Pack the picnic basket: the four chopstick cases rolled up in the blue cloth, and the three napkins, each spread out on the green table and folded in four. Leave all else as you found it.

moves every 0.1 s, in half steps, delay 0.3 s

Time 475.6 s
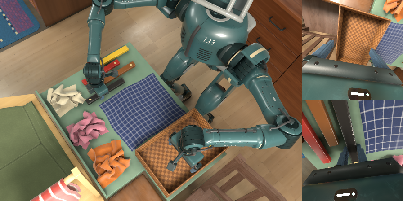C565 R454802397500600500560500420026e460734471 L538754315500600500440500580110e611711325

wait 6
R505498504
R511498508
R519496514
R529494518
R537496524
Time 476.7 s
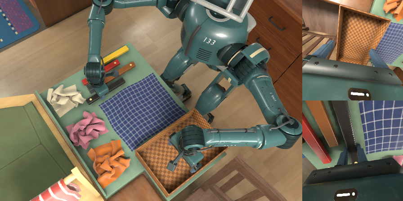C565 R455802398500600500560500420026e460734471 L538754315500600500440500580110e611711325

R540498530
R541498532
R541498532
R538502530
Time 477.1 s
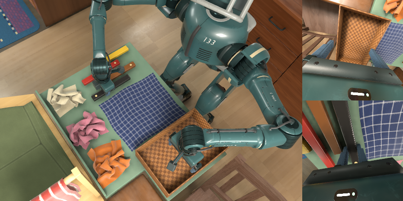C565 R462802402500600500560500420026e459733475 L538754315500600500440500580110e611711325

R532504524
R523502517
R513502509
R506502505
